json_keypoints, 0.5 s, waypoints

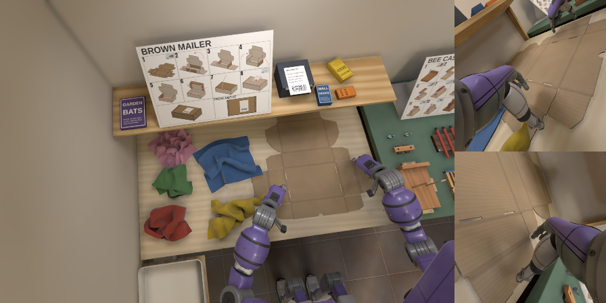R 589 -229 31, 6 -37 -93, 90 42 -11, 61, tips 15 -6 124, 15 98 126, 6 43 75, -10 40 66. L 509 179 45, 10 -8 -99, -79 61 -13, 52, tips 15 4 124, 15 -83 117, 6 -43 75, -10 -40 66. Base. Camera 351 402 1216, 32 -3 -95, -13 -99 -1
{"right": {"points": [581.8, -184.7, 142.1, 552.2, -245.8, 35.1, 625.6, -212.0, 26.4], "thumb": [14.6, -5.8, 124.0], "index": [15.2, 97.6, 125.6], "middle": [6.3, 43.3, 74.6], "ring": [-10.0, 40.0, 66.0]}, "left": {"points": [497.2, 188.7, 164.0, 480.9, 200.9, 40.3, 537.8, 157.1, 49.7], "thumb": [15.0, 4.2, 124.5], "index": [15.1, -83.2, 117.4], "middle": [6.3, -43.2, 74.6], "ring": [-10.0, -40.1, 65.9]}, "base": [0.0, 0.0, 0.000]}

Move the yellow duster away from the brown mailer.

{"right": {"points": [566.7, -179.4, 142.4, 542.2, -234.7, 31.0, 616.3, -200.4, 27.6], "thumb": [14.0, -6.2, 124.1], "index": [14.8, 98.5, 125.3], "ring": [-10.0, 40.0, 65.9]}, "left": {"points": [493.3, 244.5, 165.6, 471.6, 252.2, 43.7, 529.3, 228.3, 48.0], "thumb": [15.1, -4.6, 122.2], "index": [15.1, -78.9, 108.4], "middle": [6.3, -43.2, 74.5], "ring": [-10.0, -40.2, 65.8]}, "base": [-0.2, 0.1, 0.000]}
